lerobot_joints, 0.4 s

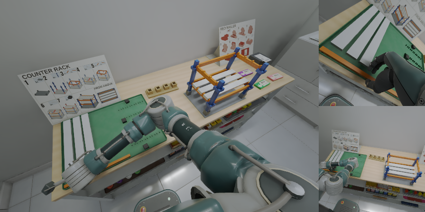R joints 64 -4 -107 101 34 -88 106, 338 205 898, -15 -2 -99, 98 14 -15, 21, tips 14 29 124, 24 65 125, 6 65 125, -10 40 66, -21 39 60. Torso joints 817. Base. Head -19 52. Camera 125 -25 1531, 58 -20 -79, -32 -95 0
{"j1.pos": 64.4, "j2.pos": -4.3, "j3.pos": -107.3, "j4.pos": 100.7, "j5.pos": 34.2, "j6.pos": -88.1, "j7.pos": 105.8, "grip.pos": 22, "thumb_x.pos": 14.5, "thumb_y.pos": 28.9, "thumb_z.pos": 124.0, "index_x.pos": 23.5, "index_y.pos": 65.1, "index_z.pos": 125.0, "middle_x.pos": 6.5, "middle_y.pos": 65.3, "middle_z.pos": 125.3, "ring_x.pos": -9.9, "ring_y.pos": 40.3, "ring_z.pos": 66.0, "little_x.pos": -21.5, "little_y.pos": 39.0, "little_z.pos": 59.7, "t1.pos": 816.7, "forward.pos": 0.0, "left.pos": 0.0, "turn_left.pos": 0.0, "pan.pos": -18.9, "tilt.pos": 51.9}

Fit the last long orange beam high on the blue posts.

{"j1.pos": 59.4, "j2.pos": -3.2, "j3.pos": -105.5, "j4.pos": 98.8, "j5.pos": 29.6, "j6.pos": -88.4, "j7.pos": 102.4, "grip.pos": 22, "thumb_x.pos": 14.5, "thumb_y.pos": 28.6, "thumb_z.pos": 123.8, "index_x.pos": 23.6, "index_y.pos": 65.3, "index_z.pos": 125.1, "middle_x.pos": 6.4, "middle_y.pos": 65.1, "middle_z.pos": 125.9, "ring_x.pos": -9.9, "ring_y.pos": 40.3, "ring_z.pos": 66.8, "little_x.pos": -21.4, "little_y.pos": 39.0, "little_z.pos": 60.1, "t1.pos": 816.5, "forward.pos": 0.0, "left.pos": 0.0, "turn_left.pos": 0.0, "pan.pos": -19.0, "tilt.pos": 51.8}
